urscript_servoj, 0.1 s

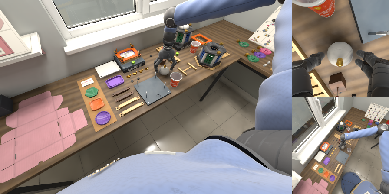R joints 109 41 -125 103 -66 8 65, 768 -292 40, 0 -1 -100, 10 100 -1, 95, tips 0 -59 177, 15 58 178, -15 58 178. Torso joints 606. Base. Camera 127 -20 649, 55 -10 -83, -19 -98 0
servoj([1.8945, 0.7100, -2.1786, 1.7906, -1.1472, 0.1450, 1.1348])
rq_move(96)
set_thumb([0.000, -0.059, 0.177])
set_index([0.015, 0.058, 0.178])
set_middle([-0.015, 0.058, 0.178])
set_torso([0.606])
set_base([0.000, 0.000, 0.0000])

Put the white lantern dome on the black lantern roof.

servoj([1.8807, 0.7073, -2.1872, 1.7890, -1.1303, 0.1294, 1.1359])
set_thumb([0.000, -0.060, 0.176])
set_index([0.015, 0.059, 0.178])
set_middle([-0.015, 0.059, 0.178])
set_base([0.000, 0.000, -0.0005])
